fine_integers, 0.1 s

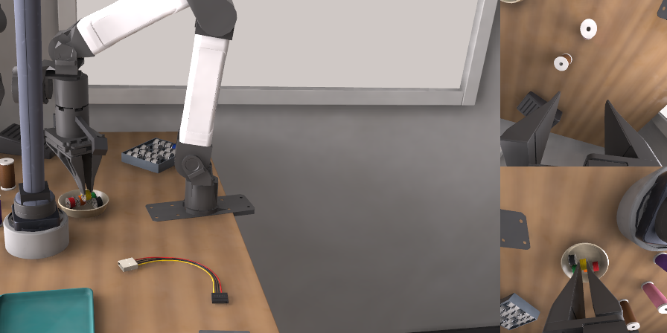R 89 -94 852, 2 -1 -100, -32 95 -1, 11. L 258 88 921, 2 -1 -100, -3 100 -1, 75. Camera -983 59 1367, 84 -37 -40, -37 -93 7
8895,-9413,85155,-5106,30824,-134,1075,25837,8760,92126,-530,31194,-165,7500

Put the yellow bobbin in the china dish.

8856,-9372,83998,-5120,30813,-105,910,25837,8770,92118,-544,31202,-170,7500
